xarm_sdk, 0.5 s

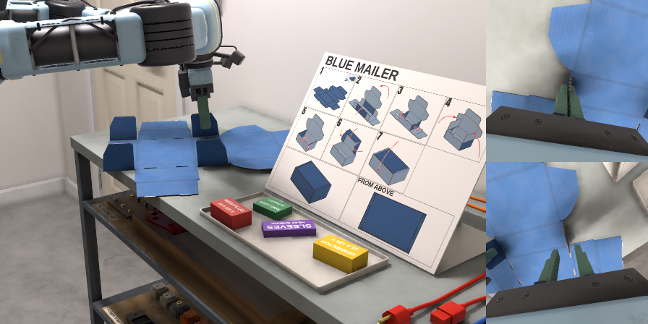R 554 -120 109, 8 -3 -100, -40 -92 0, 30. L 654 66 44, 18 -7 -98, -39 -92 -1, 2. Base. Camera -31 -1264 486, 48 81 -35, 86 -51 0
right.set_servo_cartesian([554.5, -120.5, 108.6, -179.9, -5.0, -23.4])
right.set_gripper_position(232)
left.set_servo_cartesian([653.9, 66.2, 43.5, -179.7, -11.2, -23.1])
left.set_gripper_position(18)
base.move(0.0, 0.0, 0.0)

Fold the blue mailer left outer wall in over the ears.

right.set_servo_cartesian([554.9, -119.9, 102.7, -180.0, -5.0, -23.4])
left.set_servo_cartesian([639.6, 72.6, 52.0, -180.3, -30.1, -23.3])
left.set_gripper_position(0)
